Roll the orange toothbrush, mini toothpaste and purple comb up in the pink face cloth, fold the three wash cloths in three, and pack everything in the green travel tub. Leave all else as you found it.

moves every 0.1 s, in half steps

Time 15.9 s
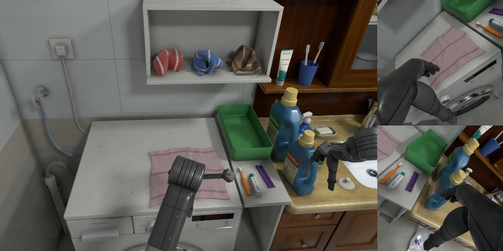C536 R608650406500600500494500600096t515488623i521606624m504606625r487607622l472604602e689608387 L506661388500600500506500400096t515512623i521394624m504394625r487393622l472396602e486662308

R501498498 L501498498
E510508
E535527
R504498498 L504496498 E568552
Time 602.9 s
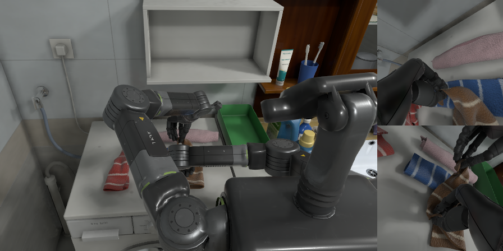C536 R499691440501600506513494599002t515535626i522551626m504554626r487548622l472549610e574637406 L498671471490599488553495416000t512464625i522449626m504450626r488453622l472451610e465595400

Rt502526490i498487495m501490497
Rt503528488i498485493m501490496
hold
hold
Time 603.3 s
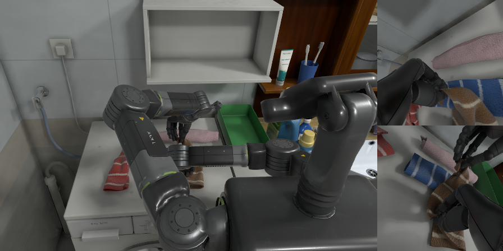C536 R499691440501600506513494599000t513537625i516552626m504551626r487548622l472549609e574637406 L498671471490599488553495416000t512464625i522449626m504450626r488453622l472451610e465595400

hold
Ri503484494
hold
R502500499
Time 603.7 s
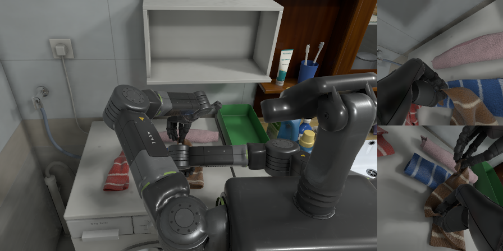C536 R499691440501600505513494599000t515537625i519552626m504551626r487548622l472549609e574637406 L498671471490599488553495416000t512464625i522449626m504450626r488453622l472451610e465595400

hold
hold
Rr500499500
R502500499
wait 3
R507490498500498500500
R509478496500494500500
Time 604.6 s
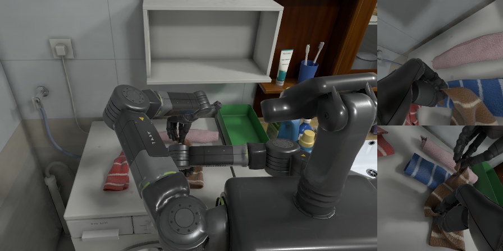C536 R499690440501600505513495599000t515537625i520551626m504551626r487547622l472549609e575637406 L498671471490599488553495416000t512464625i522449626m504450626r488453622l472451610e465595400

R511472497500494500500
R511470497500494500500
R511470497500492500500
R509472496499492502500
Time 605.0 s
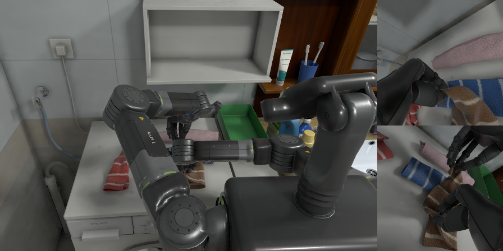C536 R501685440501600505508495600000t515537625i520551626m504550626r487547622l472549609e578634409 L498671471490599488553495416000t513464625i522449626m504450626r488453622l472451610e465595400

R505482497
hold
hold
hold
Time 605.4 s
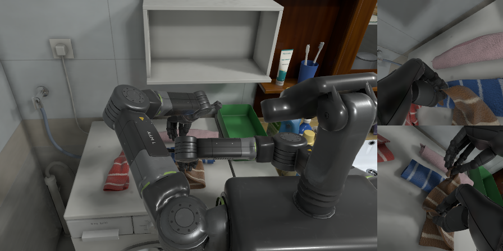C536 R501683440500600505506495600000t515537625i520551626m504550626r487547622l472549609e580634410 L498671471490599488553495416000t513464625i522449626m504450626r488453622l472451610e465595400

hold
hold
R507494498500498500500 L499492496501502498500
R513490497499498502500 L496488493501506498500
R523482498499496504500e531490514 L487478486503508497500
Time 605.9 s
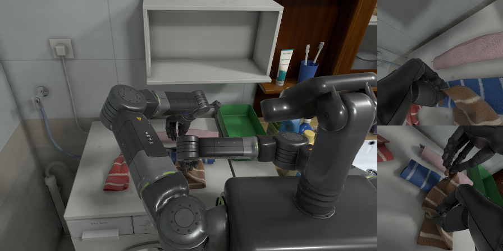C536 R503682439499600505505495600000t515537625i520551626m504550626r487547622l472549609e581634410 L497670470491599488551495414000t513464625i522449626m504450626r488453622l472451610e464594399

R534476496498492506500 L482470481505512495500
R542468496498488508500 L475462475506516493500
R547464496497488510500 L471460470506518493500
R549460496499488512500 L469456467506520493500e444482446
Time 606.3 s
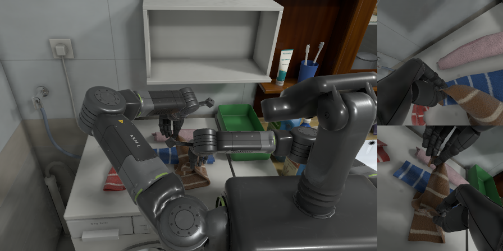C536 R511675439493600503497496600000t515537625i520551626m504550626r487547622l472549609e593632415 L491662465494600494540497409000t513464625i522449626m504450626r488453622l472451610e453591391

R545458493497488512500 L472458464506520493500e445486442
R543454493496488514500 L473458462506518493500
R541450492494488515500 L473460460503518495500
R537450493494490515500e558486507 L476460459503518495500
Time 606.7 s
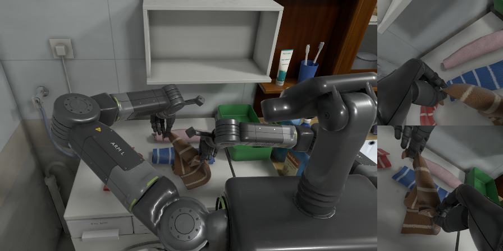C536 R518667438484599500490498599000t515537625i520551626m504550626r487547622l472549609e608630418 L486655458497600498529499404000t513464625i522449626m504450626r488453622l472451610e442589378

R533448492494490515500 L480460456503518495500
R528446489496492514500 L485458455503516497500
R524446486496492514500 L491458454501514498500
R521446485497494512500 L494458453500512500500
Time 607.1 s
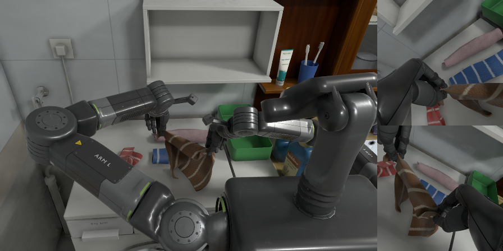C536 R524654435472596495483500598000t515537625i520551626m504550626r487547622l472549609e618628419 L482646448500600500516500401000t513464625i522449626m504450626r488453622l472451610e434591366

R516442486497494512500 L496458453500512500500
R512442485497496512500 L497458454498512499500
R511442482497496512500 L497458454498512499500
R513442483497496512500e519480499 L497458454500512500500e486502457
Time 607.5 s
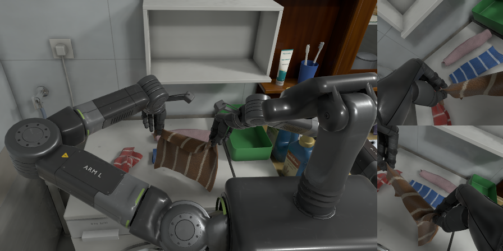C536 R526643432465593492479500598000t515537625i520551626m504550625r487547622l472549609e622625419 L481637438500600500507500400000t513464625i522449626m504450626r488453622l472451610e429592357

R513442483497494512500e523480500 L500458452500514500500
R513442483496494514500 L500456452500514500500
R513444483499496512500 L499458454500512500500
R510450484499496510500 L498464458498510499500
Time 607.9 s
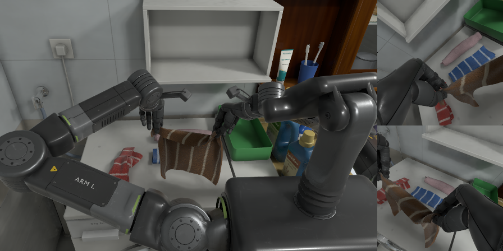C536 R528631429457590490476500597000t515537625i520551626m504550626r487547622l472549609e626622419 L481629429500600501498501400000t513464625i522449626m504450626r488453622l472451610e426594348

R510458486498496508500 L498470467498508499500
R508470492498498506500 L500478477500506500500
R507482496499498504500 L502486486499504502500
R505490497 L500492492
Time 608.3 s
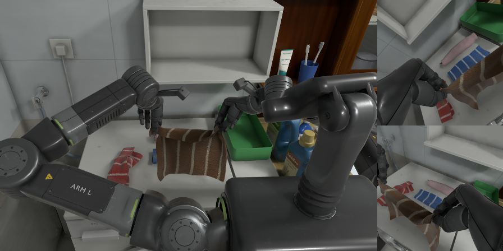C536 R529625427454588488474500597000t515537625i520551626m504550626r487547622l472549609e628620418 L480625425500600500494500400000t514464625i522449626m504450626r488453622l472451610e425595345

hold
hold
hold
hold
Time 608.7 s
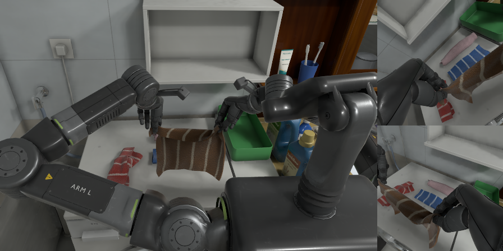C536 R529625427454588488474500597000t515537625i520551626m504550626r487547622l472549609e628620418 L480625424500600500494500400000t514464625i522449626m504450626r488453622l472451610e425595345

hold
hold
hold
hold
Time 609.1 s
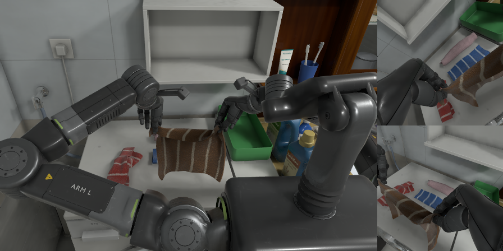C536 R529625427454588488474500597000t515537625i520551626m504550626r487547622l472549609e628620418 L480625424500600500494500400000t514464625i522449626m504450626r488453622l472451610e425595345

hold
hold
hold
hold
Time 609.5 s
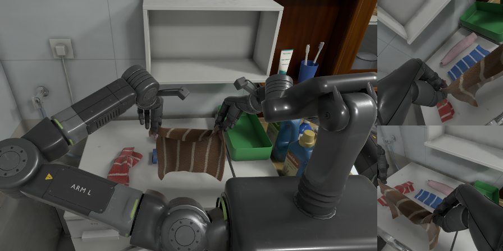C536 R529625427454588488474500597000t515537625i520551626m504550626r487547622l472549609e628620418 L480625424500600500494500400000t514464625i522449626m504450626r488453622l472451610e425595345

hold
hold
hold
hold
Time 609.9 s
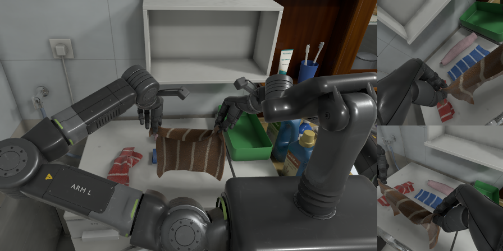C536 R529625427454588488474500597000t515537625i520551626m504550626r487547622l472549609e628620418 L480625424500600500494500400000t514464625i522449626m504450626r488453622l472451610e425595345

hold
hold
hold
hold
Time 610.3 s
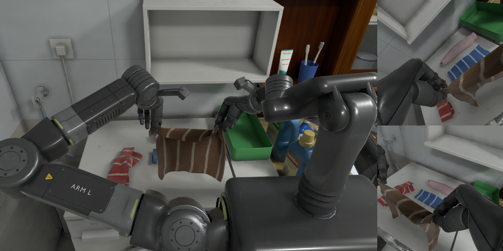C536 R529625427454588488474500597000t515537625i520551626m504550626r487547622l472549609e628620418 L480625424500600500494500400000t514464625i522449626m504450626r488453622l472451610e425595345

hold
hold
hold
hold
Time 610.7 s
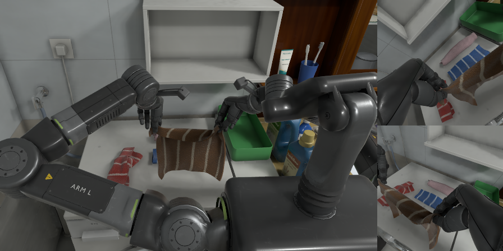C536 R529625427454588488474500597000t515537625i520551626m504550626r487547622l472549609e628620418 L480625424500600500494500400000t514464625i522449626m504450626r488453622l472451610e425595345

hold
hold
hold
hold
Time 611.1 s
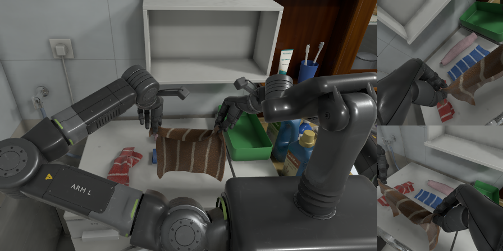C536 R529625427454588488474500597000t515537625i520551626m504550626r487547622l472549609e628620418 L480625424500600500494500400000t514464625i522449626m504450626r488453622l472451610e425595345

hold
hold
hold
hold
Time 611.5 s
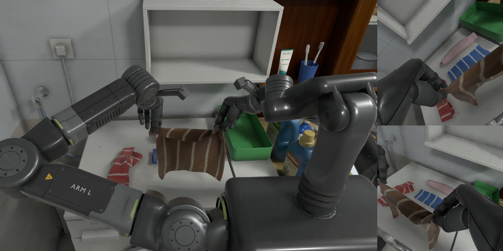C536 R529625427454588488474500597000t515537625i520551626m504550626r487547622l472549609e628620418 L480625424500600500494500400000t514464625i522449626m504450626r488453622l472451610e425595345

hold
hold
hold
hold
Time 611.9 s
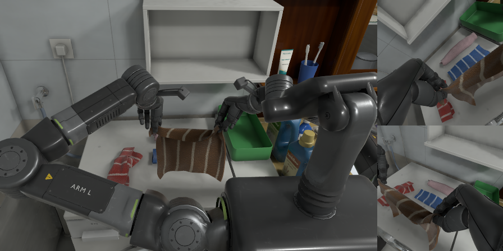C536 R529625427454588488474500597000t515537625i520551626m504550626r487547622l472549609e628620418 L480625424500600500494500400000t514464625i522449626m504450626r488453622l472451610e425595345

hold
hold
hold
hold
R502502499 L502502499
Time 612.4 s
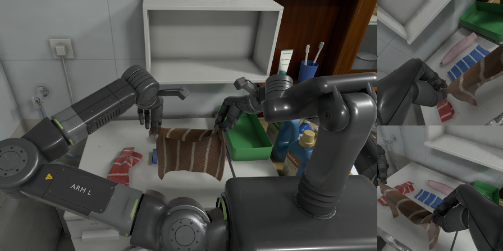C536 R529625427454588488474500597000t515537625i520551626m504550626r487547622l472549609e628620418 L480625424500600500494500400000t514464625i522449626m504450626r488453622l472451610e425595345

R502506499 L502506499
R503514497 L502512499
R505520495498500499500 L503518497498500499500
R506528493 L504526493
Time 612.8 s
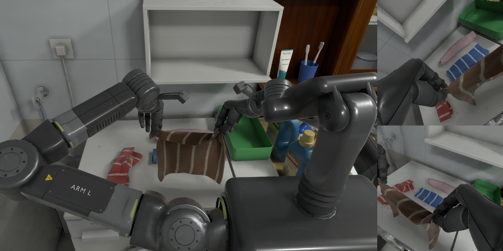C536 R529629427454588487474501597000t515537625i520551626m504550626r487547622l472549609e628622418 L481629424500600499494499400000t514464625i522449626m504450626r488453622l472451610e425596345

R506534493 L504534493498500499500
R504538493498500499500 L504538493498500499500
R504542493 L504540491498500499500
R506542491498500501500 L503542490498500499500
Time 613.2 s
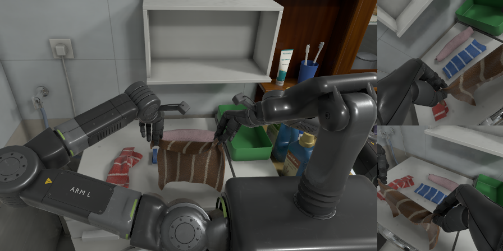C536 R529637425454588486474502597000t515537625i520551626m504550626r487547622l472549609e630627417 L481637422500600498494498400000t514464625i522449626m504450626r488453622l472451610e424599344

R506544491e512524493 L503544490498500499500
R506544493496500499500 L504544493496500501500
R505542495496500499500 L503540495496500501500
R504542499496500499500 L504542499496500501500
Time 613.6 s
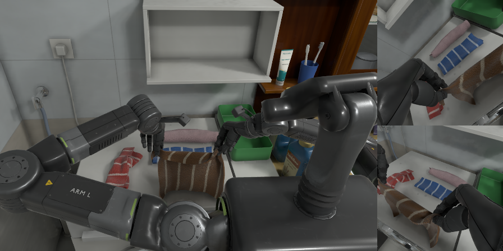C536 R530647424454587484474504596000t515537625i520551626m504550626r487547622l472549609e632633416 L482646421500600495494495400000t514464625i522449626m504450626r488453622l472451610e424602344

R503542503494500500500 L503540505494500498500e500500506
R504540509494500500500 L501538511494500498500e503494511
R502538515494502500500 L500536515496500501500
R501536521494500498500 L501534521496498501500
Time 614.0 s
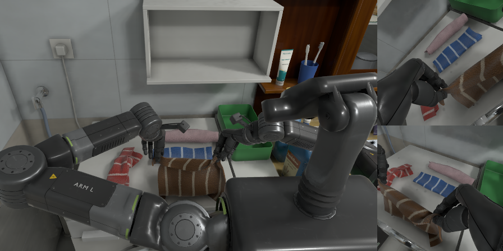C536 R530655426454586480474509596000t515537625i520551626m504550626r487547622l472549609e633638414 L482655423501600491494491401000t514464625i522449626m504450626r488453622l472451610e424602347

R502534525496500499500 L499532527496498501500
R503532530496500499500 L498530531496498501500
R502530533496500499500 L500528533496496501500e509504535
R501526535494500498500 L500526533496496499500
